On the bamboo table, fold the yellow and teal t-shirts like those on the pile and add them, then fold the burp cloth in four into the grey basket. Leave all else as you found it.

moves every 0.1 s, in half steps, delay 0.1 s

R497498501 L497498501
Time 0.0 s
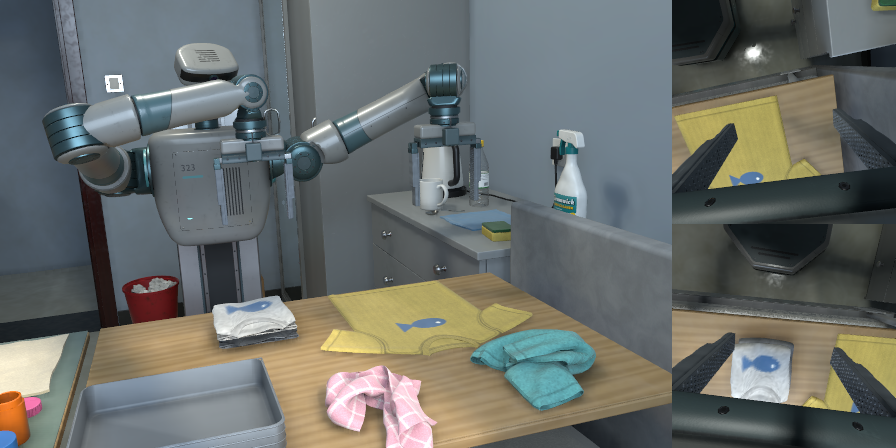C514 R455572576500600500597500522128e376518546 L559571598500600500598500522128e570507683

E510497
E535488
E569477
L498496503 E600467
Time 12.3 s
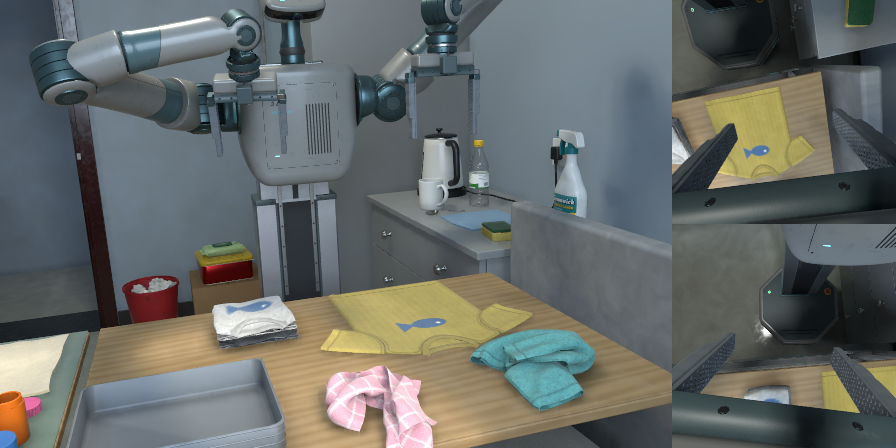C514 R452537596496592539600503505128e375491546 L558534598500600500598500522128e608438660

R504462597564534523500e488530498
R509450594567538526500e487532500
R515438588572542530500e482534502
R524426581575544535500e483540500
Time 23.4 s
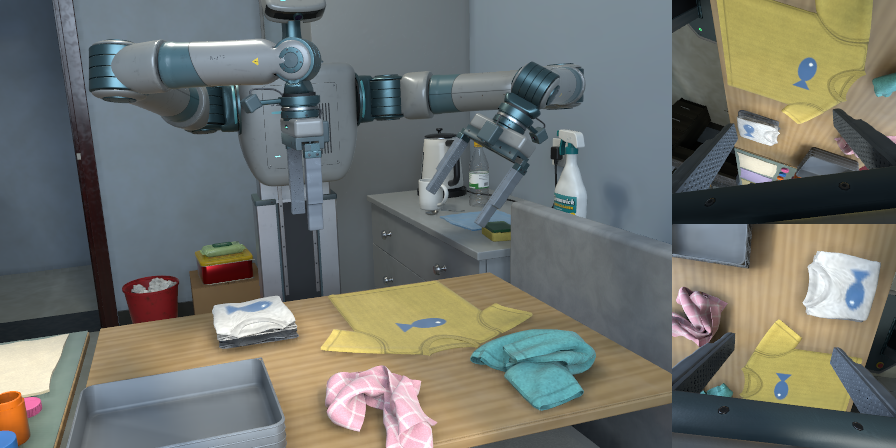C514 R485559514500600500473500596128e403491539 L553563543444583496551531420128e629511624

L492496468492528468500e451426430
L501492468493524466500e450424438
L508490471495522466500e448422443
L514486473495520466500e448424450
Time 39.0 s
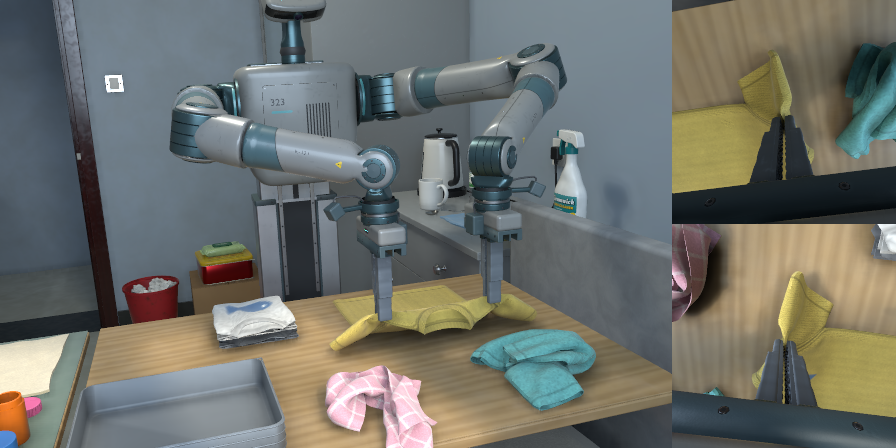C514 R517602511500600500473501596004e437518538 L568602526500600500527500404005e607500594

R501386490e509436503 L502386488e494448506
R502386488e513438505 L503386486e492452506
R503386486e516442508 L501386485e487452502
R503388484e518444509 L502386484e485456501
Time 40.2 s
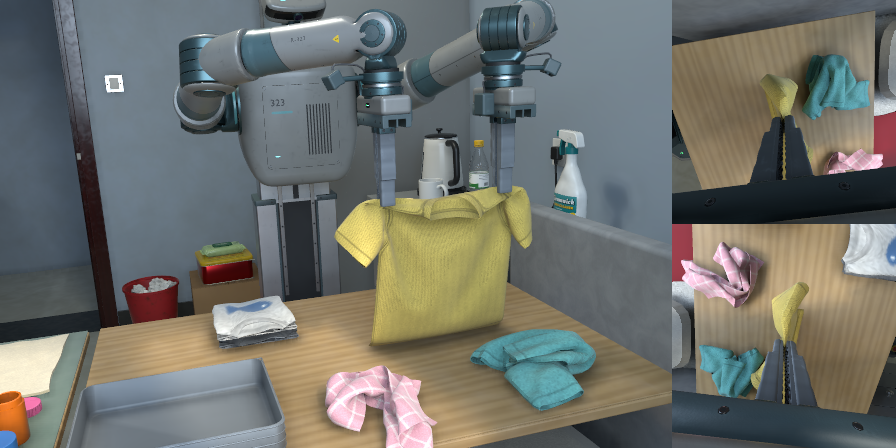C514 R519551502500600500473500596004e444489542 L570551517500600500527500404005e601476596

R500452487 L501454490
L499474496
hold
hold
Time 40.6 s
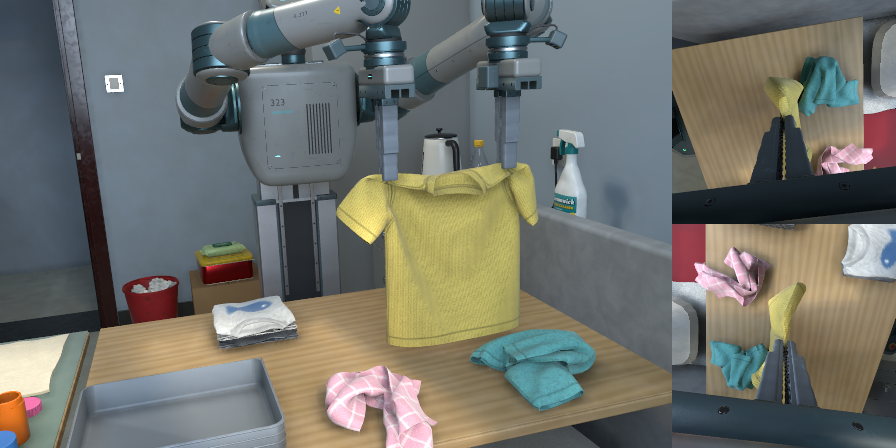C514 R520540499500600500473500596004e448485545 L571540514500600500527500404004e598473595

hold
hold
hold
hold
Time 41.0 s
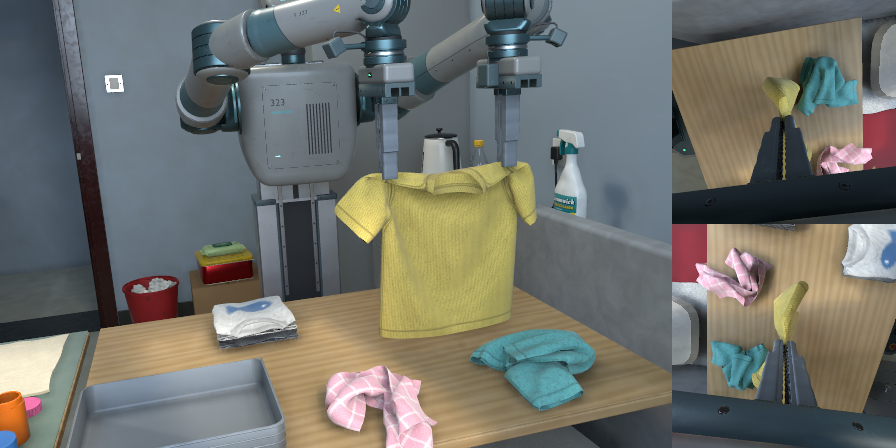C514 R520540499500600500473500596004e449485545 L571540514500600500527500404004e598472595

L497498501
hold
hold
hold
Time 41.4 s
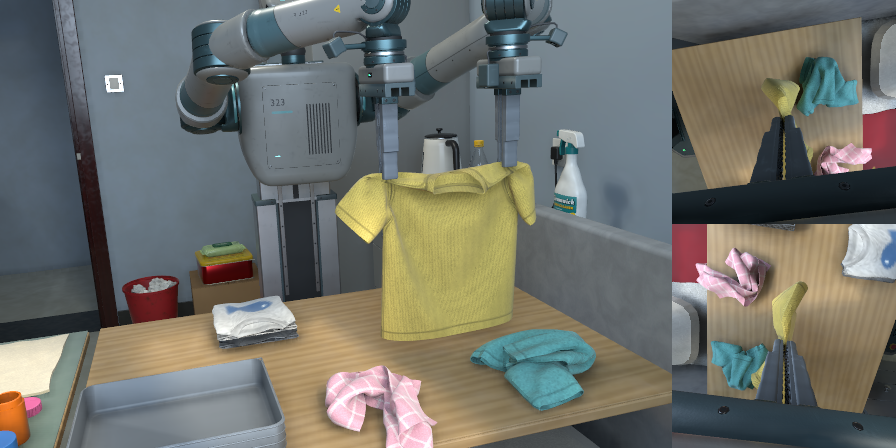C514 R520540499500600500473500596004e449485545 L571540514500600500527500404004e598472595

hold
hold
hold
R496512505 L499512504
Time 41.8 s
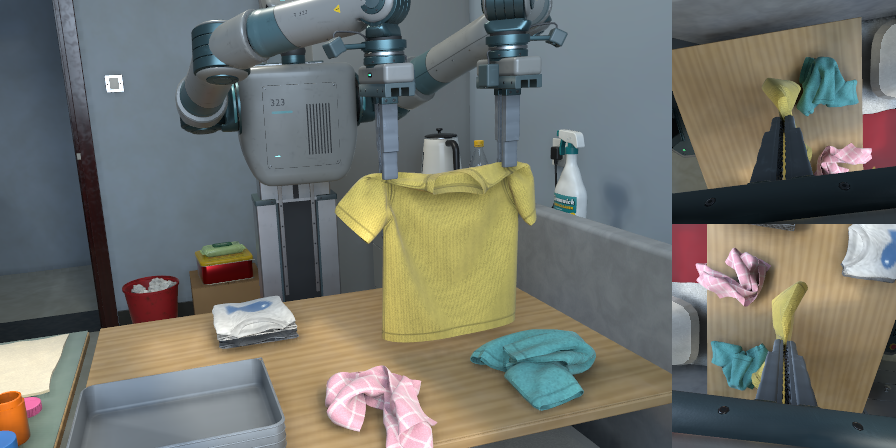C514 R520540499500600500473500596004e449485545 L571540514500600500527500404004e598472595

R495528509 L498528506
R493548521 L495550515
R489562532 L491564525
R485566548 L487568544e530524517
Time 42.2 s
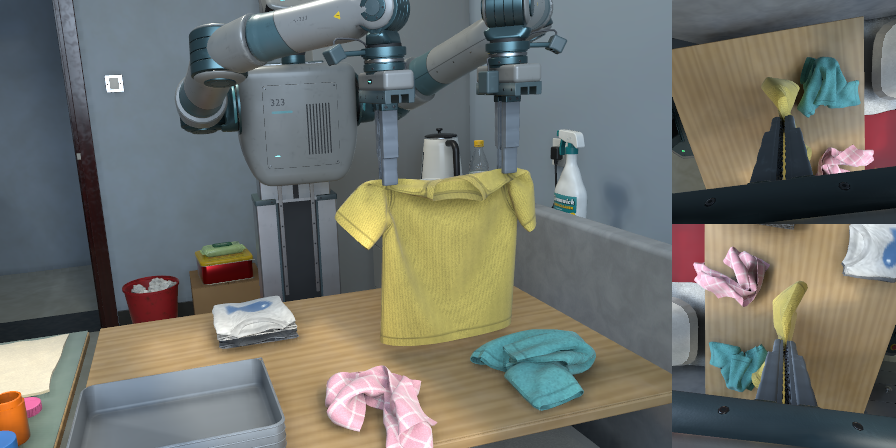C514 R520543500500600500473500596004e447487544 L571543514500600500527500404004e599474595

R482562562 L483564560e536518525
R480558569 L480558569e536514530
R478558573 L478556573e534514529
R477560570 L479558571
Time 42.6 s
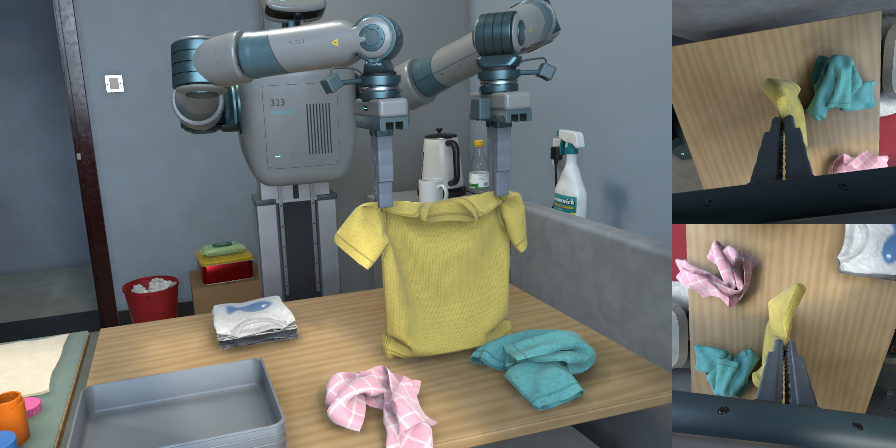C514 R518553506500600499473501596004e438491541 L569553520501600500527500404004e605477599

R478562569 L480562567
R479564567e470530489 L480564567
R480566567e475528491 L480566567
R481564565 L480564567
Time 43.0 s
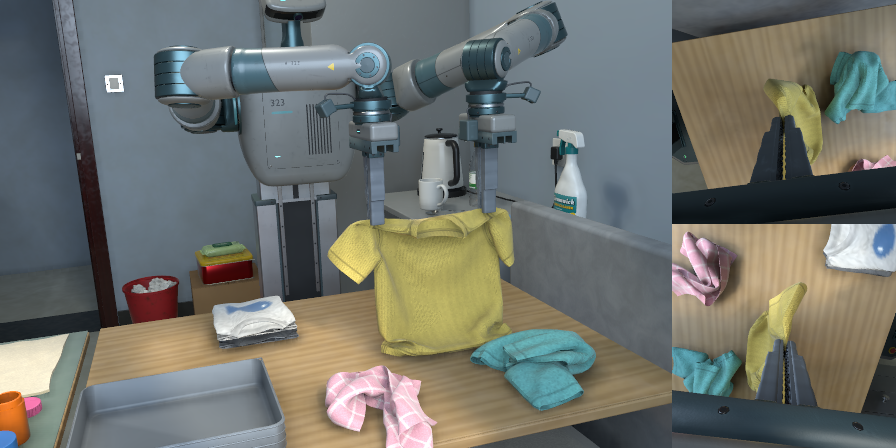C514 R515564519500600499473501596004e431495538 L566564533501600500527500404004e610480604

R480564567 L480564567
R481566565 L481564565
R479566565 L481566565e518526510
R481566565 L479564565e514524507
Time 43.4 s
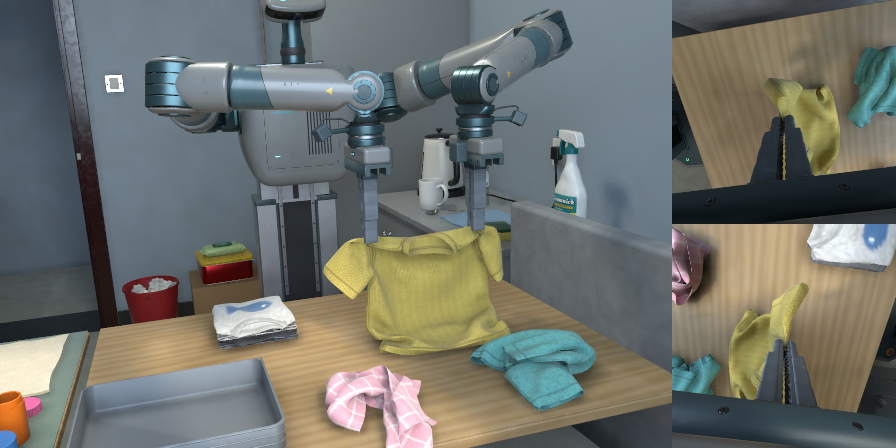C514 R512575529500600499473501596004e427500537 L564575543501600500527500404004e614484607

R481566565 L481564565e514526507
R481564565 L481564565e513532505
R481564565 L481566565e513532505
R481566565 L481566565e508530501
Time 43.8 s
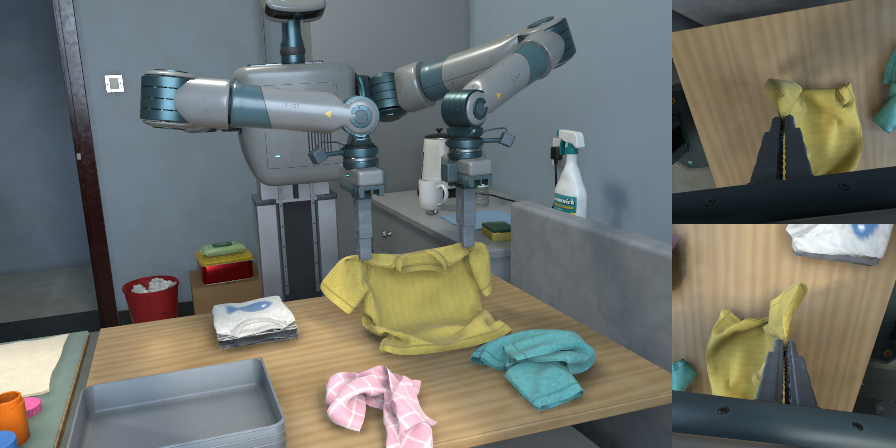C514 R510585539500600499473501596004e425505536 L561586553501600500527500404004e617487609

R479566565 L481566565e510534501
R481566565 L479566565e514546503
R481566565 L482566564e519564507
R481568565 L480566563e519566507
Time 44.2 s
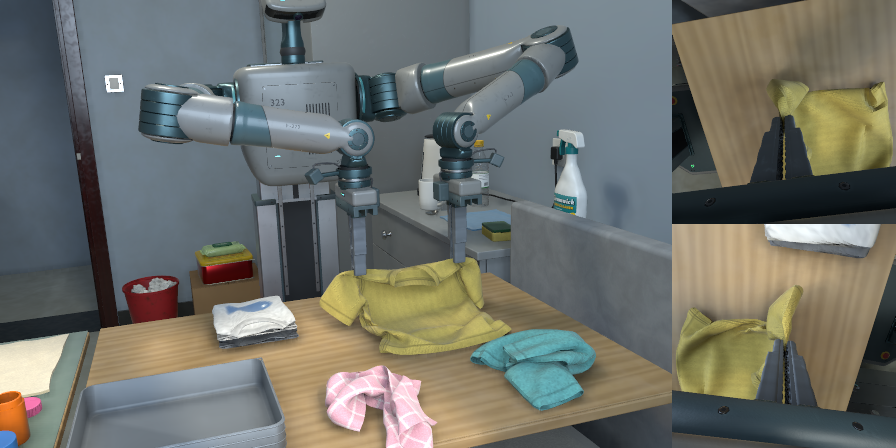C514 R507596549500600499473501596004e424511536 L558597563501600500527500404004e619493610

R482568564 L482568564
R480568563 L482568564
R481564561 L481566561
R483556553 L483556553
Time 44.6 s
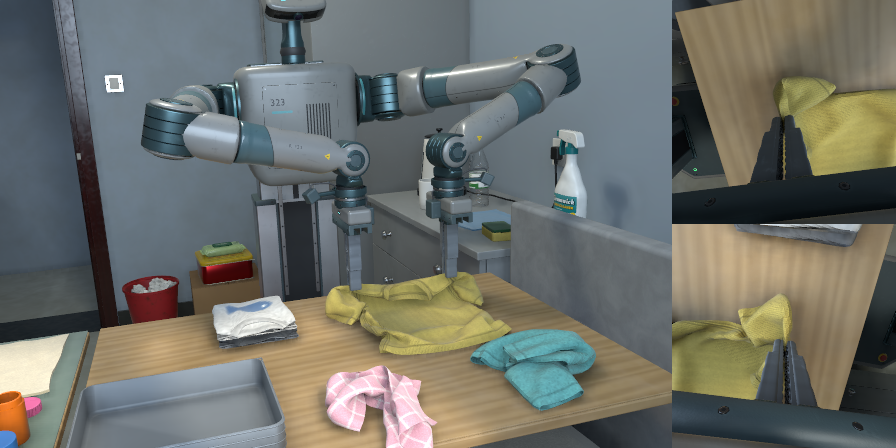C514 R504607559500600500473501596004e425518536 L556608573500600500527500404004e621503610

R487544542 L485544541
R490528528 L491526526
hold
hold
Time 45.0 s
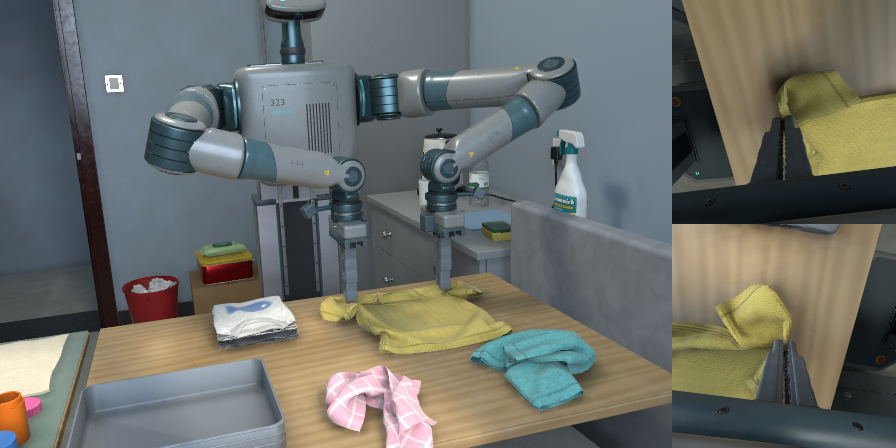C514 R502615566500600500473500596004e426524537 L553616580500600500527500404004e622509610

L499500504
hold
hold
hold
R497488508500500500526 L497488509500500500526
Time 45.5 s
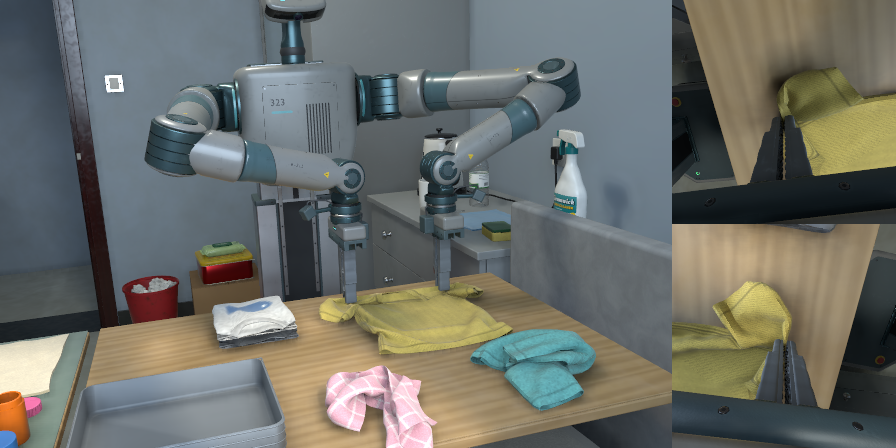C514 R502616567500600500473500596004e426525537 L553616580500600500527500404004e622509610

R495474513500500500538e501482498 L495474515500500500537
R496450518e503462497 L493450519
R494430517 L494430517498500499509
R492418510 L499418510e506446519
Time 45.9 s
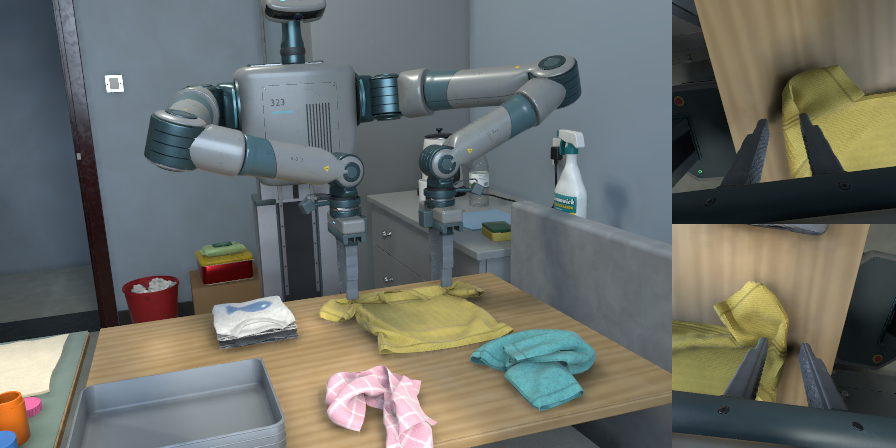C514 R501613568500600500473500596042e426523537 L553613582500600500527500404041e622508612

R489414500 L503412503
R483416488 L513414494
R477418475500500500503 L519416488
R472422467 L528420482
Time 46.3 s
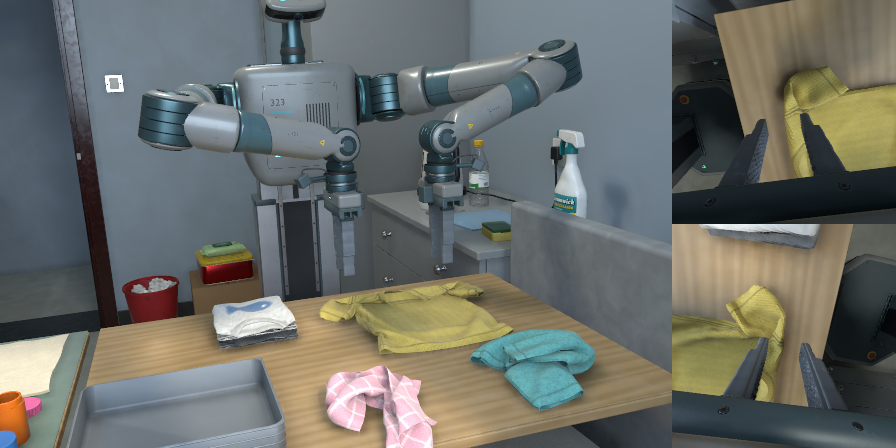C514 R500598568500600500473500596042e424513536 L554599582500600499527499404043e624499616

R469424461 L531422477
R468426459 L535424474
R469428457 L533426472
R470430453 L534428470e502466524
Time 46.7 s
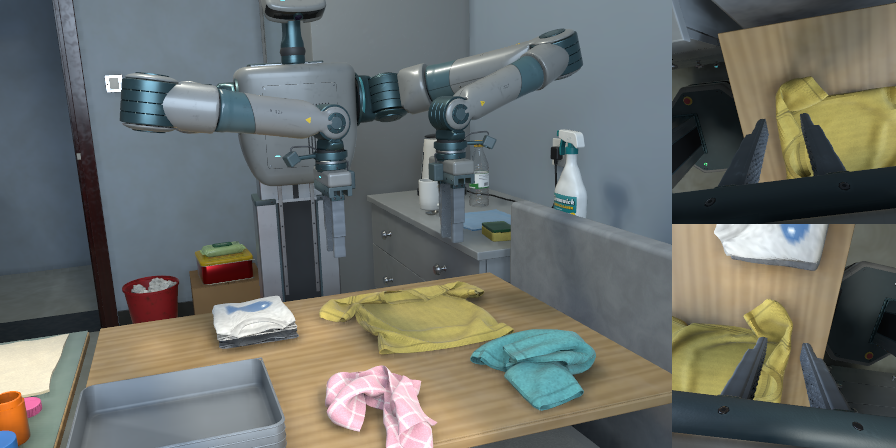C514 R496588562500600500473500596045e417505536 L559588579500600499527499404043e626493622

R471432450 L533430467
R473432446 L534432465
R474434442 L532434463
R475438438 L534438459
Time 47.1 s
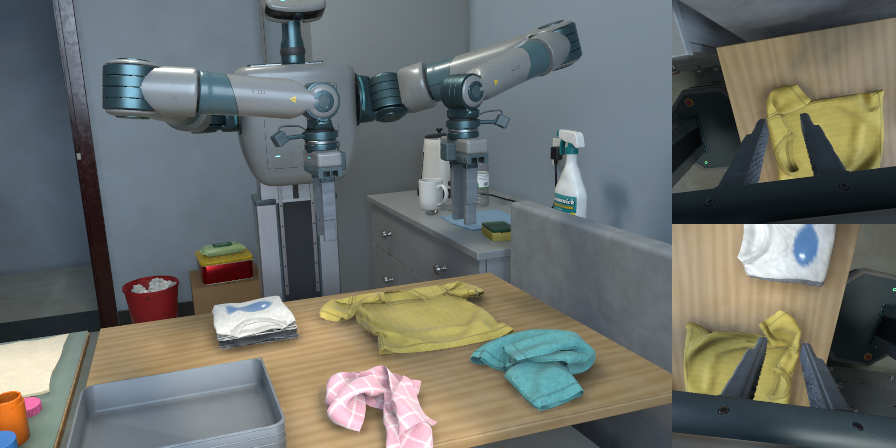C514 R491576553500600500473500596045e409499537 L565576573500600500527500404043e627488627

R476442436e469470508 L534440457
R477446434e474472508 L535444455
R477448433 L534448453
R480456442 L527456459
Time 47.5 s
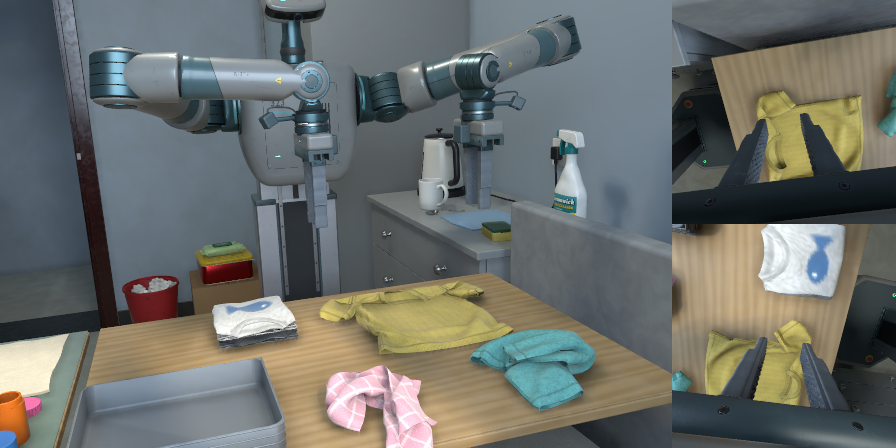C514 R488567543500600500473500596045e403494538 L571567566500600500527500404043e627485629

R485466452 L523466466
R489478471 L514478479
R495488485
hold
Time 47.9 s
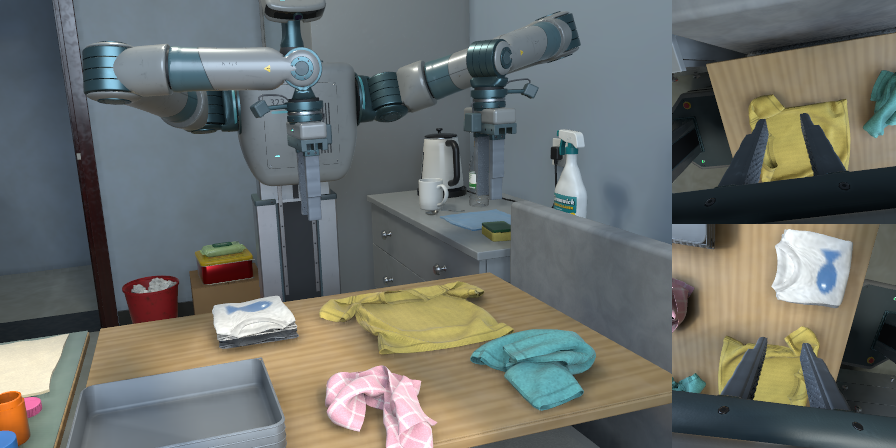C514 R486562535500600500473500596045e401492539 L575562561500600500527500404043e626483628

hold
hold
R510506491 L495506485
R524514479500500500497 L495514466500500500497e481498464
R547528464500502500500 L491528442
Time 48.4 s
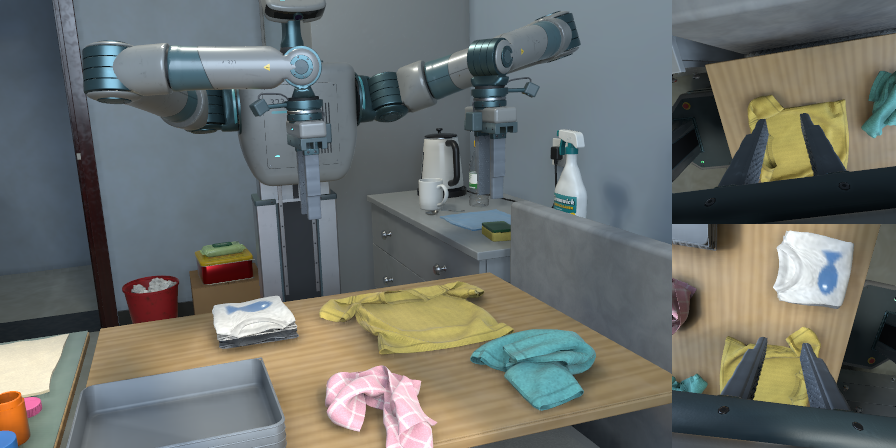C514 R486562535500600500473500596045e401491539 L575562560500600500527500404043e626483627

R562540450500502500497 L492540421500502500500
R571550442 L489550411
R574558441498502499500 L488556407
R571564442498504499500e585542494 L488562409498502499500
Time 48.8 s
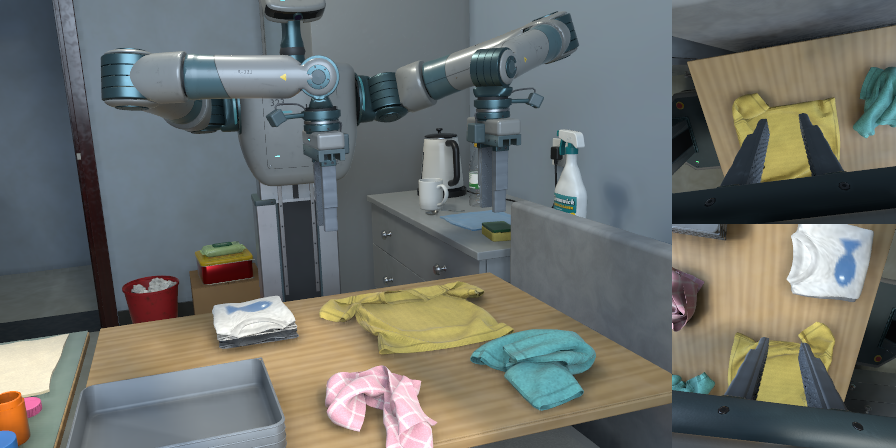C514 R495567528500600501474499596040e410496537 L574567549500600500526500403040e621484618

R570568446498504499496e584544498 L488568413498502499496
R565574447e583550500 L488574419498504499500e455542425
R560582451498504499500e578558502 L490582426498504499495e455546429
R551590457e571564504 L491588435e459552437
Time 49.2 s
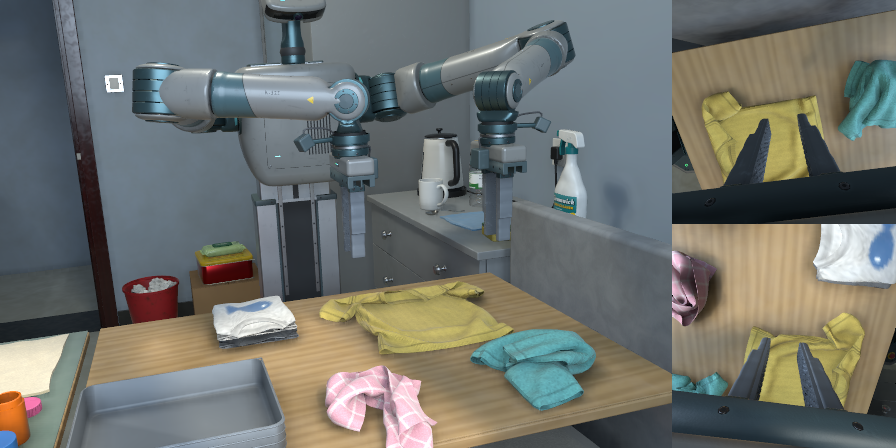C514 R505576520499600501475499597036e424502537 L572576536500600501525501403036e615490605

R542598464498504499496e564568506 L494596445498502499500e461558442
R532604475 L495604460498502499500
R521608484 L496608475498502499500
R509612493 L496612488
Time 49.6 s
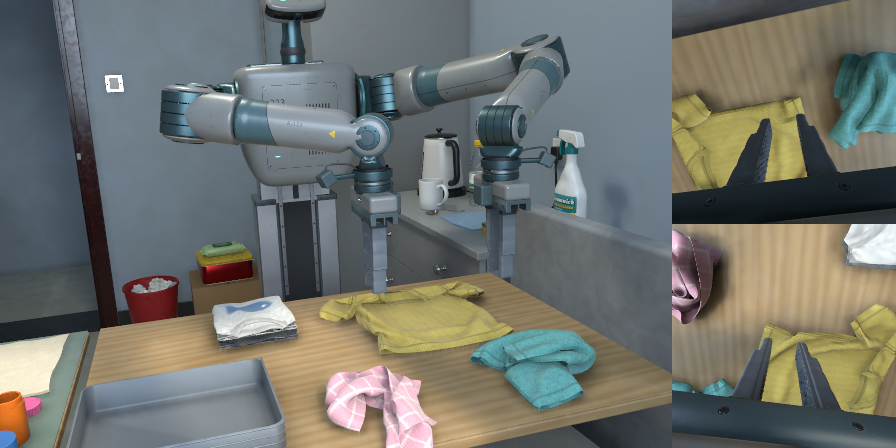C514 R514593512499600501477499597032e434512537 L571593525500600501523501403033e609498596

R503610497499502497500e518570509 L497610497498502499500e483566477
R500596500 L496596499
R497576501 L497574501
R497546503498500499500 L499546502
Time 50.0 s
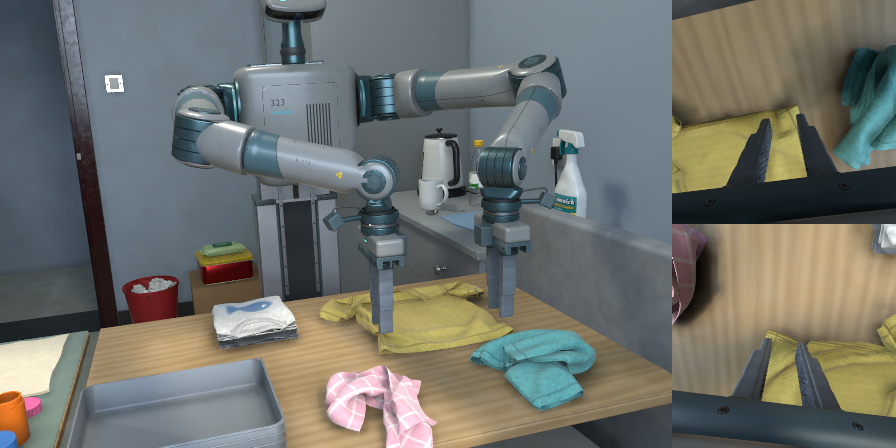C514 R516611511500600501478499598032e438523538 L571611523500600501522501403033e606508592

R497524503
L497506503500500500497
R497500501
hold
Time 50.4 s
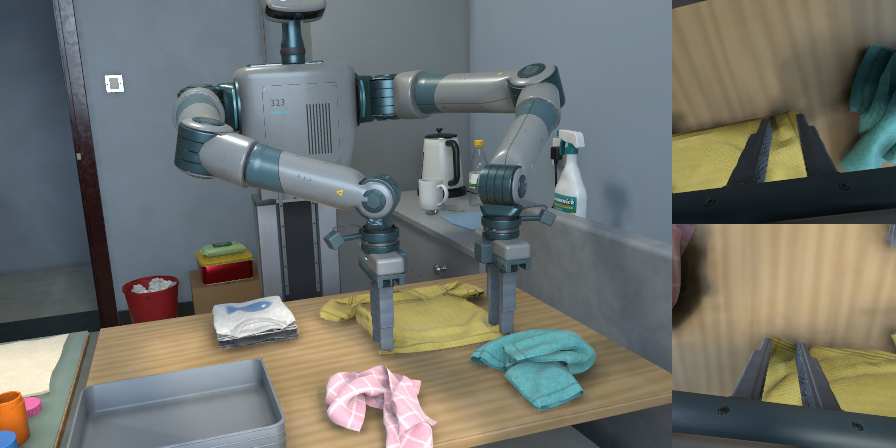C514 R516617511500600500478500598032e438527539 L571617523500600501522500402030e606511592

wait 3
L499498502
R497500501 L499500502
R497502501 L499502502
L497504501
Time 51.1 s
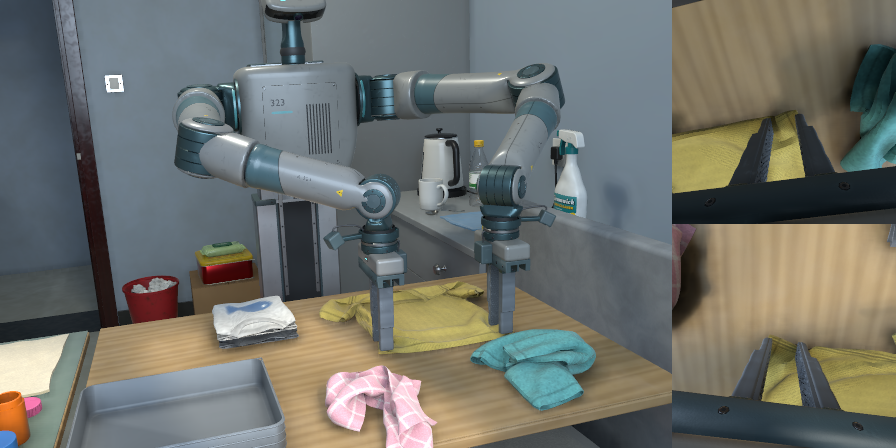C514 R516617511500600500478500598032e438527539 L571617523500600501522501402030e606512591

R499502502 L497506501
L497506501
R497502503 L497506501
R497502503 L497506501
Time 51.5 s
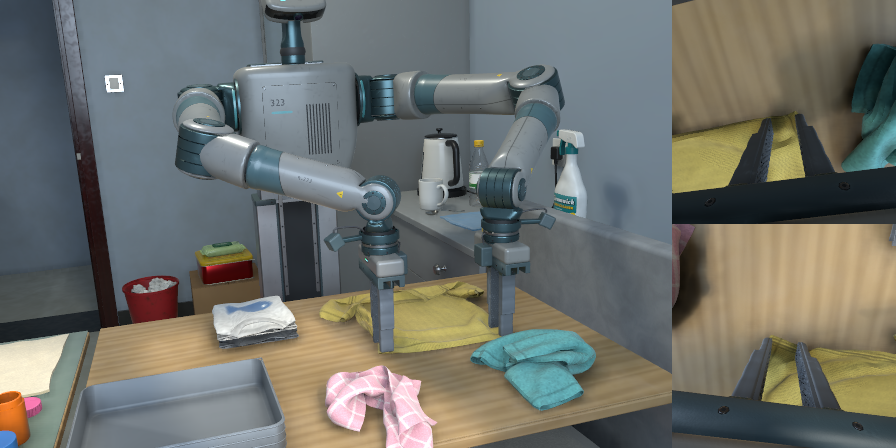C514 R516617511500600500478500598032e438527539 L571618523500600501522501402030e606512591

hold
R497502501
L499504502
R499502502
R499504502500500500494 L499504502500500500496
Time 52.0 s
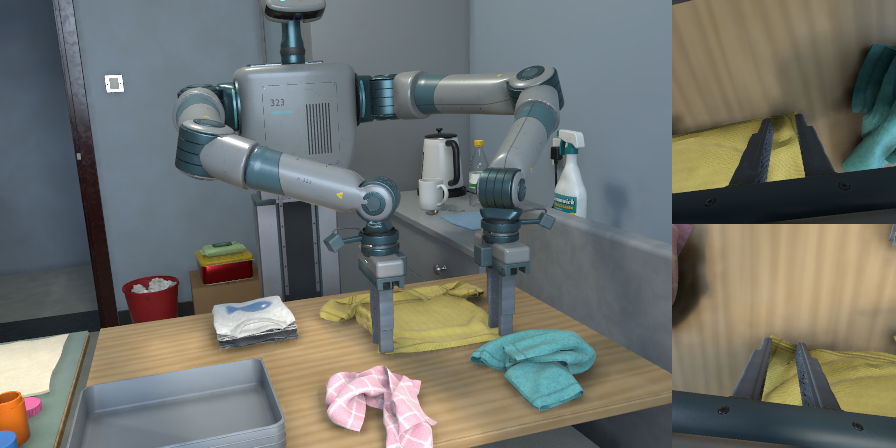C514 R516618511500600500478500598032e438528539 L571618523500600500522500402030e606513591

hold
hold
hold
R497502501500500500495 L499504504500500500495
R497504501
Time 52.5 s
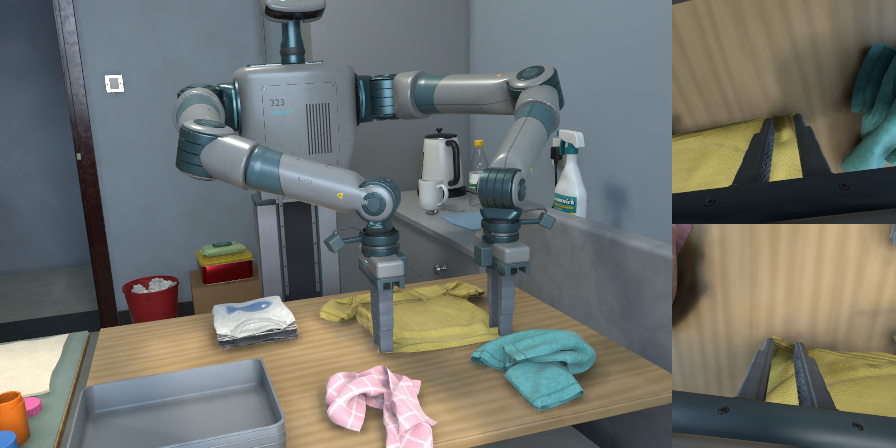C514 R516618511500600500478500598026e439528539 L571618523500600500522500402026e606513591

R498504499498500499496 L499504504500500500496
hold
R496504499498500499495 L499504504500500500494
hold
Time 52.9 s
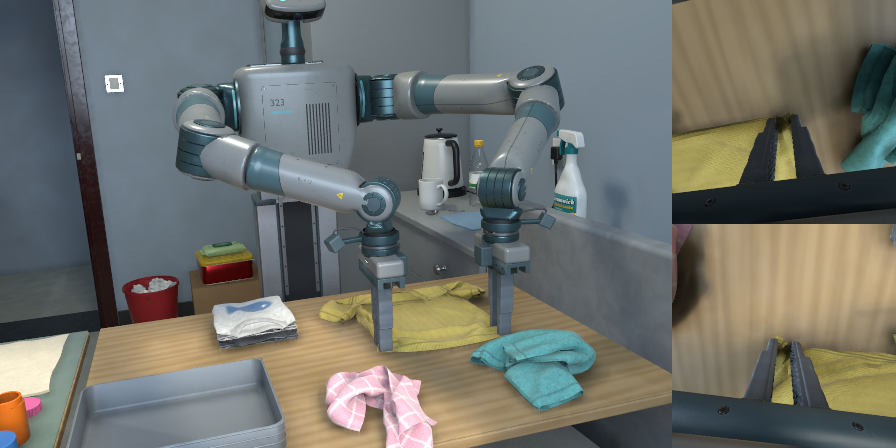C514 R516618511500600500478500598018e439528539 L571618523500600500522500402018e606513592

R496504501500500500496 L499504502502500501497
hold
R497504501500500500497 L499504502503500499497
L499504504501500498500
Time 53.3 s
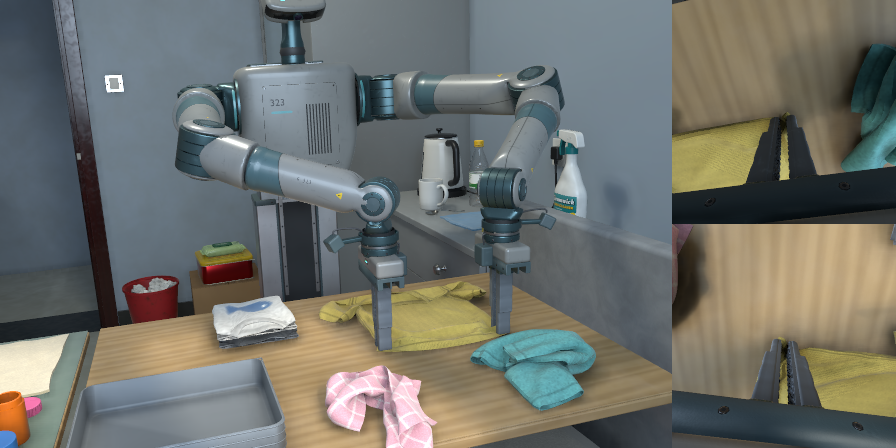C514 R516618511500600500478500598009e438528539 L571618523499600500522500402009e606513592

hold
hold
hold
hold
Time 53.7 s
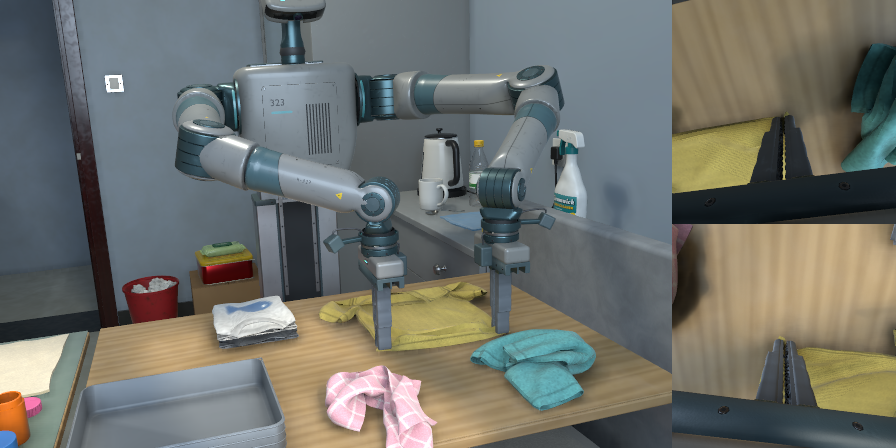C514 R516618511500600500478500598004e438528539 L571618523500600500522500402004e606513591

hold
L499506502
hold
L499504504
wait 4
L499506502
hold
L499504504
hold
hold
R497506501
L499506504
R497504501
L499504502
hold
hold
L499506504
hold
hold
L499504504
hold
hold
hold
L499506502
hold
hold
L499504504
hold
R497506501
hold
R497504501 L499506504
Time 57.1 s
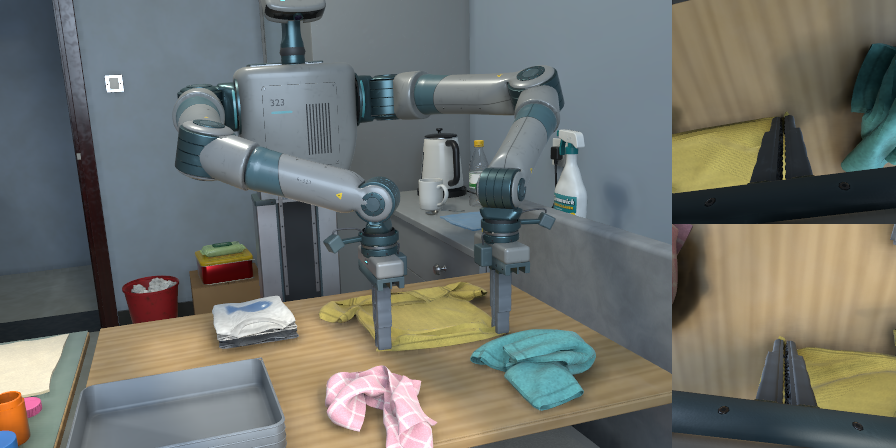C514 R516618511500600500478500598004e438528539 L571618523500600500522500402004e606513591

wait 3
L499504504
hold
hold
L499506502
hold
hold
L499504504
hold
R497506501
hold
R497504501 L499506504
hold
hold
R496488505499498502500 L499490508500498500500
R492470510499496502500 L498472512500496500500
R491444518497494501500 L496444522500492500500
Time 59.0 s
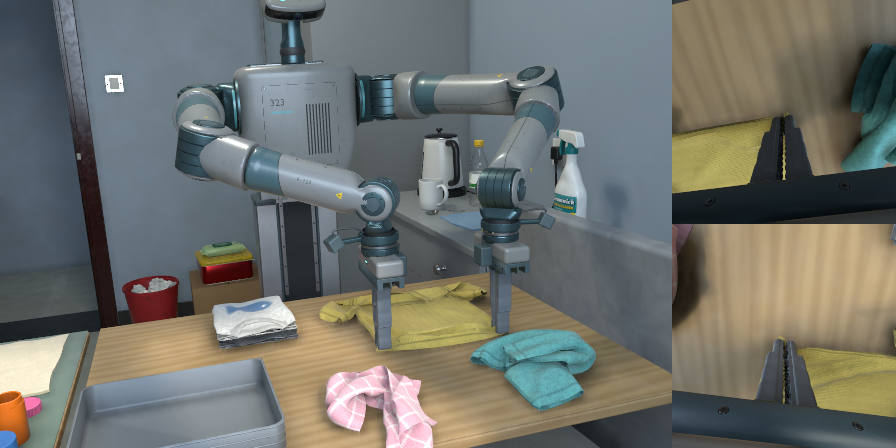C514 R516618511500600500478500597003e438528539 L571618523500600500522500403004e606513592

R489420526498492499500 L496418530500490500500
R487408536 L492406542e522444527
R485406543500496500500e471444492 L489404549
R483410549e475442493 L487410555
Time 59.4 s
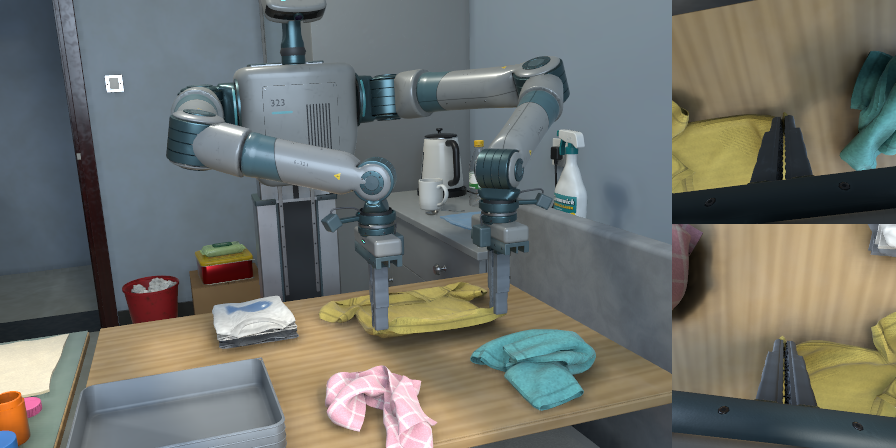C514 R515610514500600499475501597003e434522538 L571610526500600500526500403004e610506596

R483414555e476444496 L485414560e514464520
R481418561e475448498 L484416564e525454538
R481420565 L482420570e524458540
R479422567 L483420572e524454545
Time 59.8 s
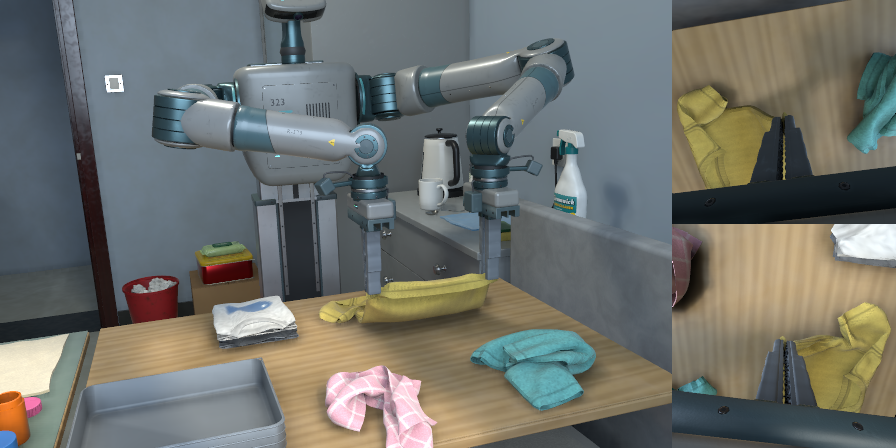C514 R512594523500600499474501596003e429512537 L569594536500600500527500404004e614498602

R479422567 L480422574e523458544
R480424567 L480422574e521460543
R480424567 L481422572e519462543
R479422567 L479422571e517462542
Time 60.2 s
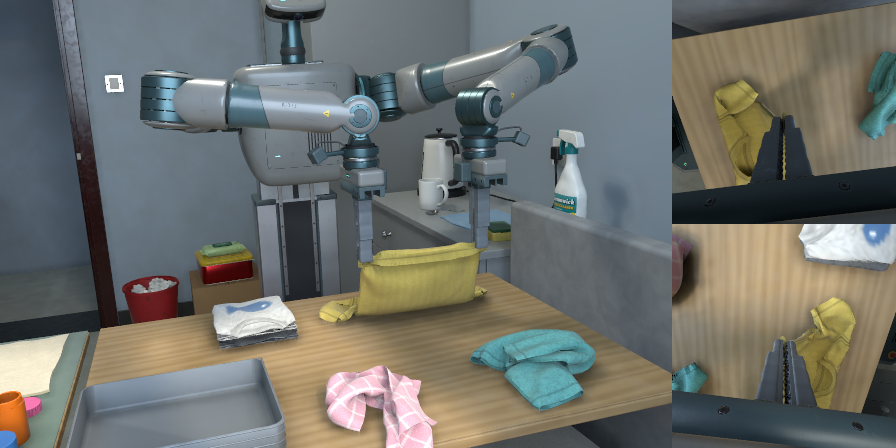C514 R510583532500600499474501596003e425504537 L566583546500600499527499404004e619490610

R478422569 L479422571e513460541
R478422569 L478424573
R477424570 L478424573
R477426570 L478424575
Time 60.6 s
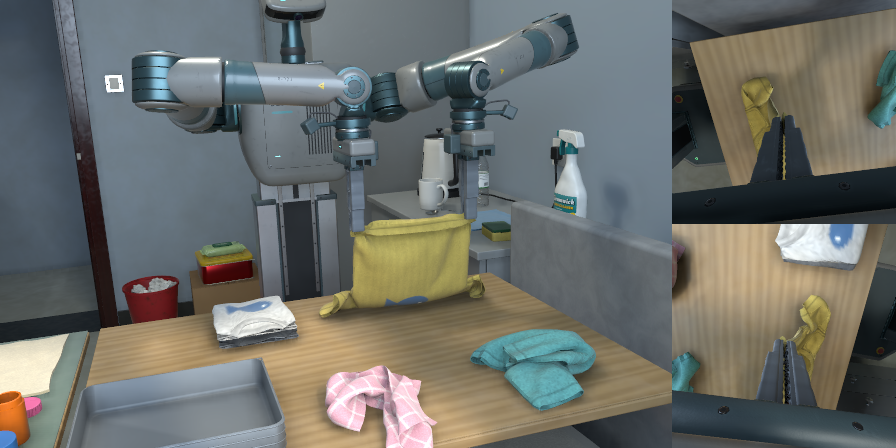C514 R507571542500600499474501596003e422496537 L563571557500600499527499404004e621484618

R477426570 L477424572
R477426570 L477424572
R479424571 L477424572
R477422570 L477422570e503462539
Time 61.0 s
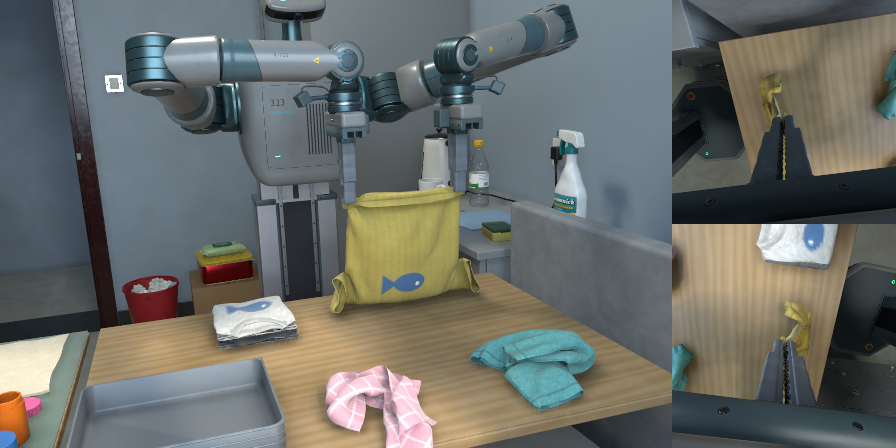C514 R503558554500600499474501596003e420488539 L560558570500600499527499404004e623478625

R478420569e496442518 L478420569e501460539
R479418565e497440520 L479416565e497458537
R481416561e497438520 L480414563e497462537
R481414559 L481412559e496462535
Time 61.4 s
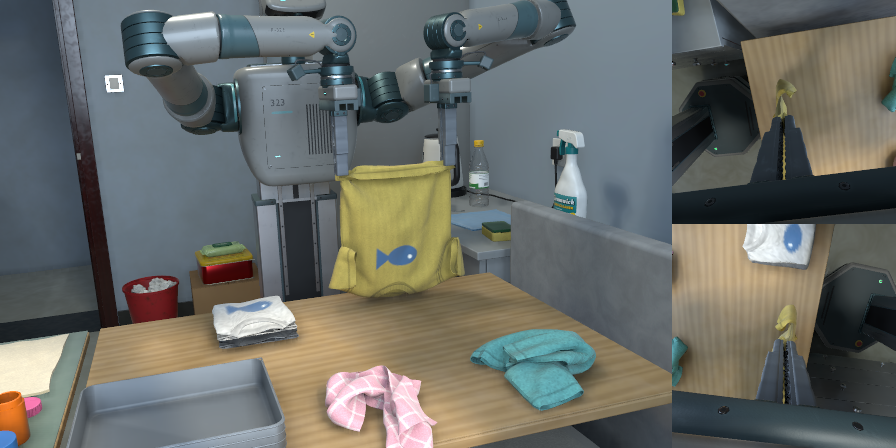C514 R501547564500600499474501596003e419478542 L557547579500600499527499404004e624472632

R483412555 L483412553e494462534
R486422546 L484422545
R487438536 L487438536
R492460523 L490460522
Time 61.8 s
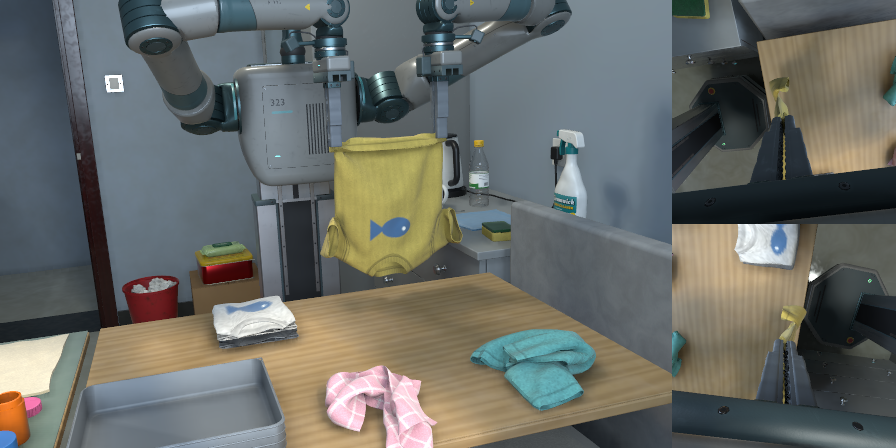C514 R498532573500600499474501596003e418469545 L554532589500600499527499404004e623466638

hold
hold
hold
hold
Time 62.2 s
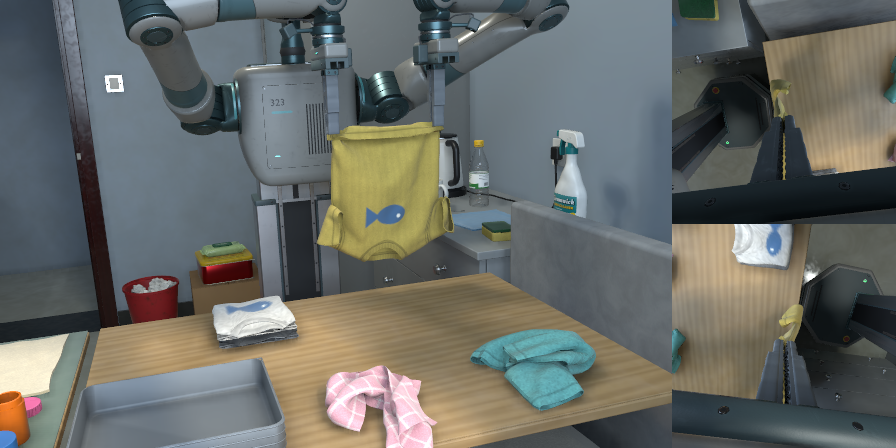C514 R497527576500600499474500596003e418466547 L553527591500600500527500404004e623464640

hold
hold
hold
hold
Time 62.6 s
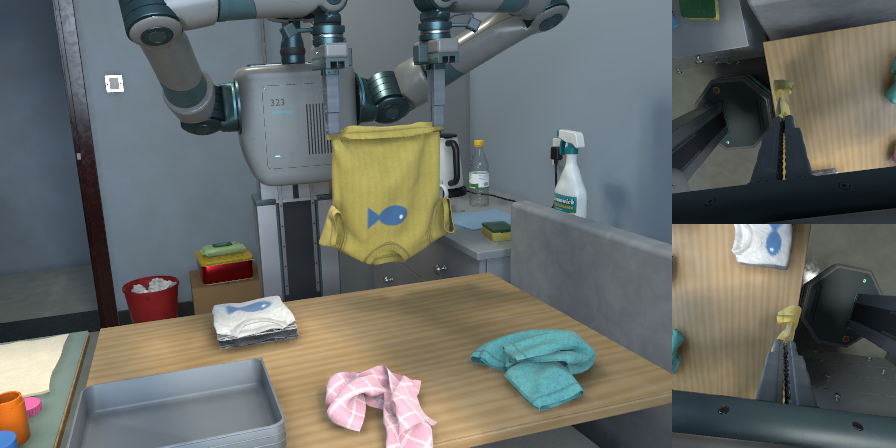C514 R497527576500600500474500596003e418466547 L553527591500600500527500404004e623464640

hold
hold
hold
hold
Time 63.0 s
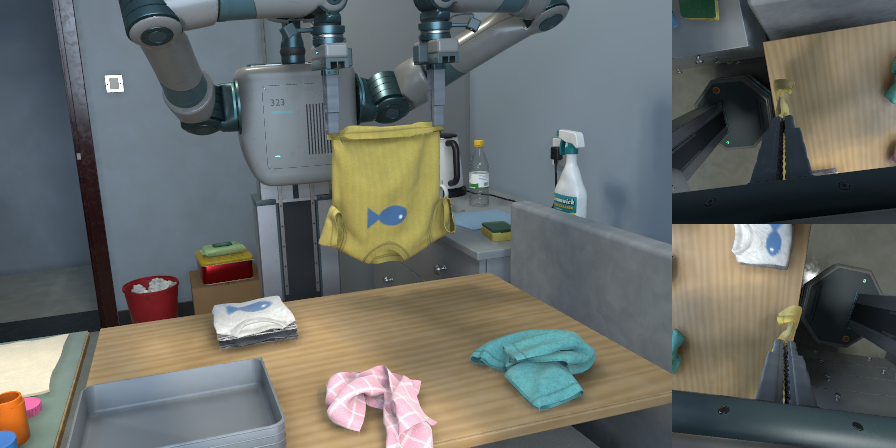C514 R497527576500600500474500596003e418466547 L553527591500600500527500404004e623464640

hold
hold
hold
hold
